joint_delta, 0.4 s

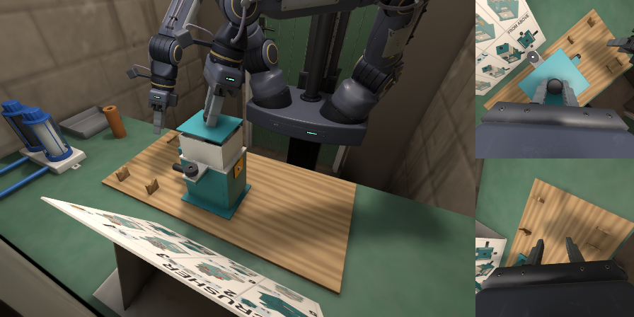R joints 11 20 -4 106 -36 33 69, 492 -357 146, 32 -11 -94, -83 -51 -22, 44. L joints -22 51 30 65 -39 66 9, 544 -122 263, 24 -24 -94, -71 -70 0, 29. Torso joints 511. Camera 917 147 513, -68 -37 -63, -46 89 -2

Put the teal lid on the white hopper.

L502502497508498489503472
